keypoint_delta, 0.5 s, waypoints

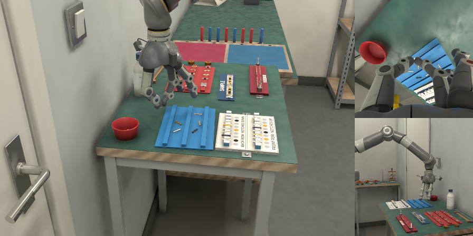R -50 466 941, 0 100 0, 76 0 65, 0, tips 0 -12 176, 30 100 173, 0 11 178, -30 101 173. Base. Camera 536, 0 49 87, 100 1 0

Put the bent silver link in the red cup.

R427496438496501507503501495t500503499i500500500m500493497r500499500 B500500500
